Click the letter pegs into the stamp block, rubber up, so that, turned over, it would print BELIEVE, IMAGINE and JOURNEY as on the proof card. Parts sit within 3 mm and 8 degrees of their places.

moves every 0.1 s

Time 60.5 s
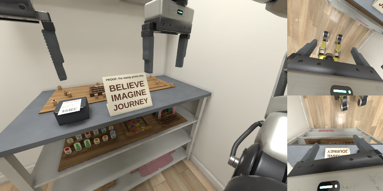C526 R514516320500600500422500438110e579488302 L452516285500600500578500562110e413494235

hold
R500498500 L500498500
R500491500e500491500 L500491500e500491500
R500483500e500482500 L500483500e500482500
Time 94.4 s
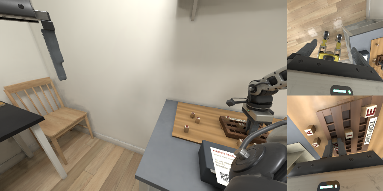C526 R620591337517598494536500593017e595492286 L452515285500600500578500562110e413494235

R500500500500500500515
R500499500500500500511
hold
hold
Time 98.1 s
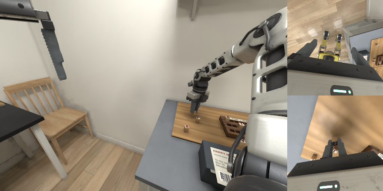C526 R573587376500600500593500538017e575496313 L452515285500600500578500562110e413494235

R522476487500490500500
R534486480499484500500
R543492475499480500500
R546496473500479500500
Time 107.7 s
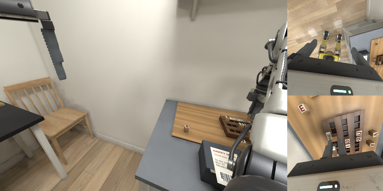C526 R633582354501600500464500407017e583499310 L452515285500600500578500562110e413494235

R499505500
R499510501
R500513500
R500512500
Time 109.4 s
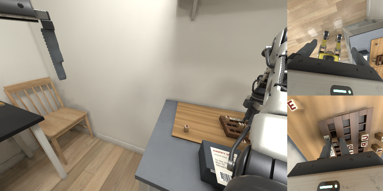C526 R633591354501600500464501407028e585502311 L452515285500600500578500562110e413494235

hold
R500497500
R500487500
R498477500500500500504
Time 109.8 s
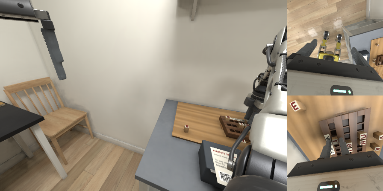C526 R633587354501600500464501407028e584501311 L452515285500600500578500562110e413494235

R486480499500498500500
R471491498500497500500
R456496496500495500500
R445496495500493500500
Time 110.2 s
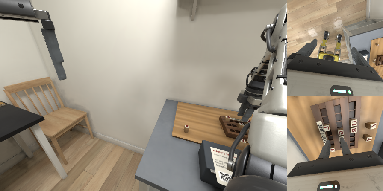C526 R619583353501600501469501405032e577492308 L452515285500600500578500562110e413494235

R442495495500493500500
R445497495499494501500e475478490
R444499495499494501500e500483476
R441500495500493501500e520488466
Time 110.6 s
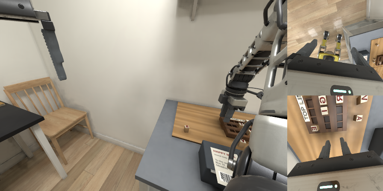C526 R594582351501600500479500402032e568482302 L452515285500600500578500562110e413494235

R440500496500493501500e521494472
R440501496500493500500e512497485
R439504496500493500500e503499495
R439505495500493501500e500501502
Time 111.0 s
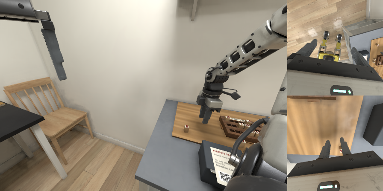C526 R568583349501600501490501401032e573480294 L452515285500600500578500562110e413494235

R447505495499494501500e502505506
R459504496499496501500e506507507
R476505498500498501500e507507506
R490505499e507506505
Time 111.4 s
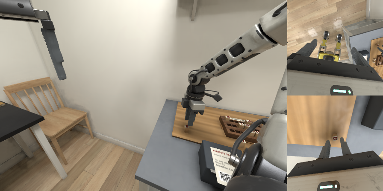C526 R553585347500600500495500400032e574482297 L452515285500600500578500562110e413494235

R498504500e506505503
R500502500
hold
hold
R500508501e504506505
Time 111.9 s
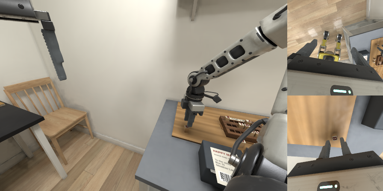C526 R553586347500600500495500400032e576483298 L452515285500600500578500562110e412494235

R501516501500501500500e509512510
R501520501e511515512
R500519500e510515510
R499513500e506510507
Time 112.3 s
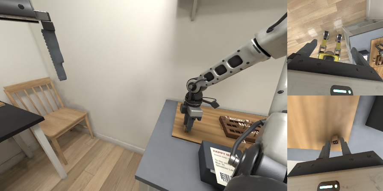C526 R553593348500600500494500400032e580489302 L452515285500600500578500562110e412494235

R500506500500500500477
hold
hold
hold
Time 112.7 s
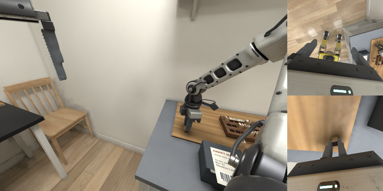C526 R553595348500600500494500400017e580490303 L452515285500600500578500562110e413494235

R500498500
R500489500e506500493
R502479500e512500486
R513470500500501500500e521502477
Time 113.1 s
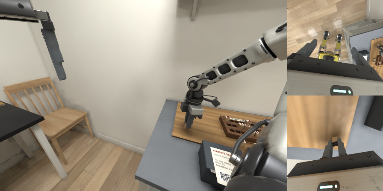C526 R554588348500600500494500400017e583490300 L452515285500600500578500562110e413494235

R528467501500503500500e524503471
R543476501500504500500e521503473
R554489501499505499500e516503478
R559496502499506499500
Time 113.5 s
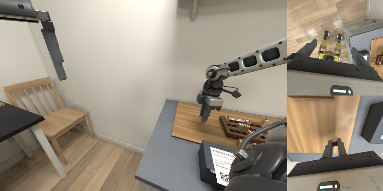C526 R573580348500600500487500401017e592491288 L452515285500600500578500562110e412494235

R560497502500506499500
R560497502500506499500
R560499501500506499500
R559500502500506500500
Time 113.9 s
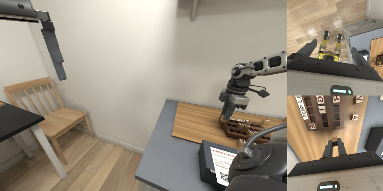C526 R599579349500600500478500402017e597494283 L452515285500600500578500562110e412494235

R559501502500506500500
R560502502500506499500
R560503502500506499500
R559503501500506499500
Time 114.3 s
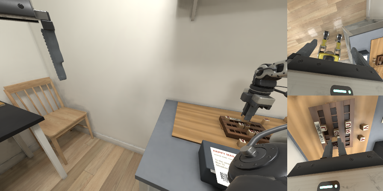C526 R624580350499600500470499405017e601501285 L452515285500600500578500562110e412494235

R557502502500505499500
R549501502500504499500
R536501501500504499500
R519502501
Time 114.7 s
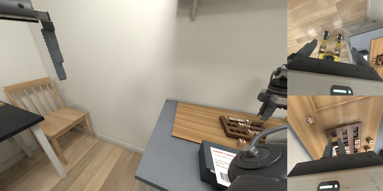C526 R643581350500600500464500407017e604510290 L452515285500600500578500562110e412494235

R506504501
R501503500
hold
R500500500
hold
R500501500
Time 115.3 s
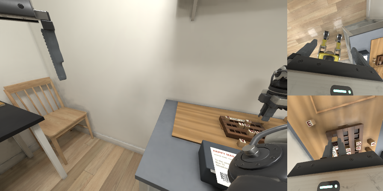C526 R643581350500600500464500407017e605511291 L452515285500600500578500562110e413494235

R500506500
R500511500
R500513501
R500511501
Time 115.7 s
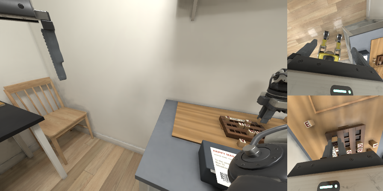C526 R643585350500600500464500407017e605513292 L452515285500600500578500562110e412494235

R500510500
R500509500
R499509500
R500509500
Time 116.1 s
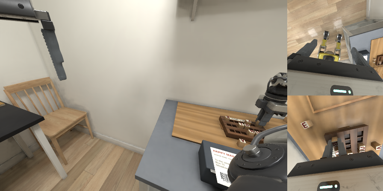C526 R643589350500600500464500407017e605514292 L452515285500600500578500562110e413494235

R500510500
R500509500
R500508500
hold
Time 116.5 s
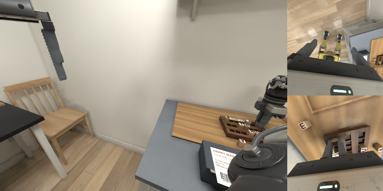C526 R643591350500600500464500407017e606515293 L452515285500600500578500562110e413494235

hold
R500502500
R500500500500500500515
R500499500500500500511
hold
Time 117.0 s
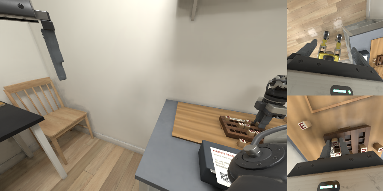C526 R643591350500600500464500407028e606515292 L452515285500600500578500562110e412494235

hold
R501497500
R500487500
R500476500
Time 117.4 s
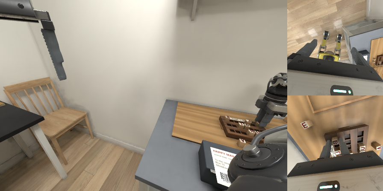C526 R643587350500600500464500407028e605514292 L452515285500600500578500562110e412494235

R500476500
R500483500
R500492500
hold
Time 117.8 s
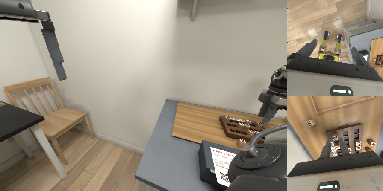C526 R643581350500600500464500407028e604511291 L452515285500600500578500562110e413494235

hold
hold
B500500503
B500500513
B500500527
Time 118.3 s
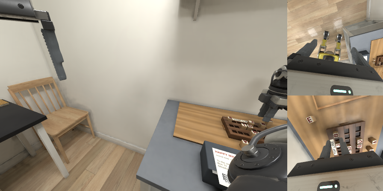C526 R643581350500600500464500407028e605511290 L452515285500600500578500562110e413494236

R498500501 B500500542
L499500500 B500500554
R499500501 L499500499 B500500563
R499500501 B500500569
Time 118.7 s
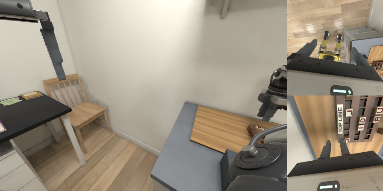C526 R643581350500600500464500407028e606511289 L452515285500600500578500562110e413494237

R499500501500499500500 B500500573
B500500574
B500500572
B500500566
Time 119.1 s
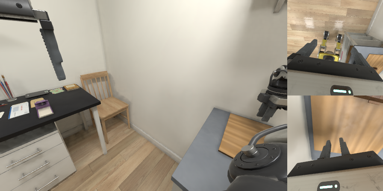C526 R643581351500600500465500406028e606511289 L452515285500600500578500562110e413494237

B500500557
R501500499 B500500545
B500500532
R501500499 B500500518
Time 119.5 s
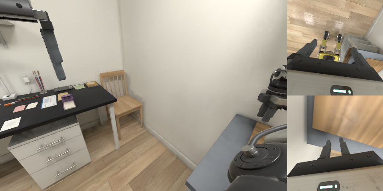C526 R643581350500600500465500406028e605511291 L452515285500600500578500562110e412494235

L501500501 B498500506
R502500499500501500500 B494500500
B488500499
B481500500
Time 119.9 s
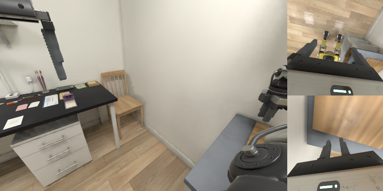C526 R643581350500600500464500407028e604511292 L452515285500600500578500562110e412494235

B474500501
B467500501
B461500500
B455500500
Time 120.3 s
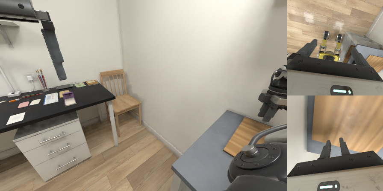C526 R643581350500600500464500407028e603511293 L452515285500600500578500562110e411494236

B450500500
B445500500
B441500500
B437500500
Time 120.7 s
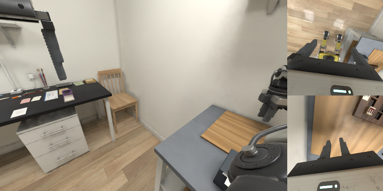C526 R643581350500600500464500407028e602511294 L452515285500600500578500562110e410494237

B434500500
B431500500
B429500501
B427500501
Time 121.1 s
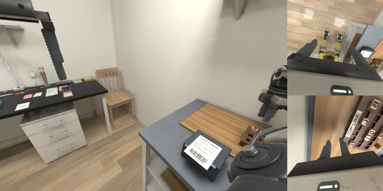C526 R643581350500600500464500407028e602511294 L452515285500600500578500562110e410494238

B426500500
B426500500
B427500500
B428500500
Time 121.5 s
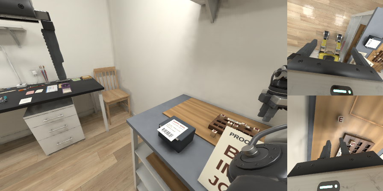C526 R643581350500600500464500407028e602511294 L452515285500600500578500562110e410494238

B430500500
B432500500
B435500500
B439500500
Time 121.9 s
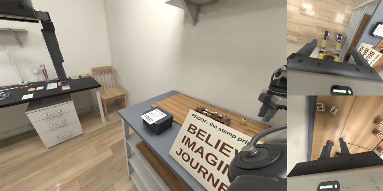C526 R643581350500600500464500407028e602511294 L452515285500600500578500562110e410494237

B443500500
B448500500
B453500500
B458500500
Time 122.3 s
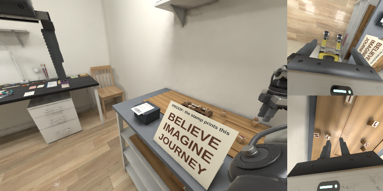C526 R643581350500600500464500407028e603511293 L452515285500600500578500562110e411494237

B464500500
B471500500
B477500500
B484500501
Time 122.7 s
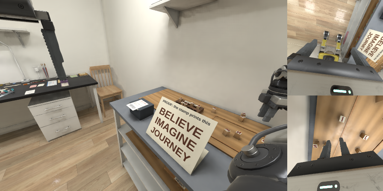C526 R643581350500600500464500407028e604511292 L452515285500600500578500562110e412494235

B491500501
hold
hold
hold
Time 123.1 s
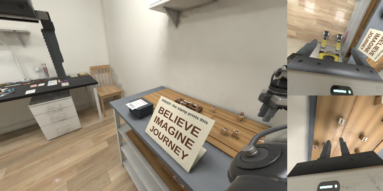C526 R643581350500600500464500407028e604511291 L452515285500600500578500562110e413494235

hold
R499499487501507499504
R498498473503515499500
R504497463505522498500
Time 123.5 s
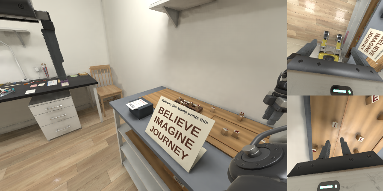C526 R643581343502600503451503413032e604506286 L452515285500600500578500562110e413494235

R514498460506527497500
R527501464505529496500
R537503470504530495500
R549506478504530495500
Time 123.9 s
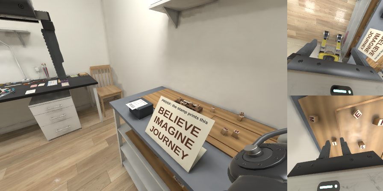C526 R656582328511599507419513443032e604500276 L452515285500600500578500562110e413494235

R558507485504529494500
R557507492502524495500
R549507498501518496500
R529506501501510497500
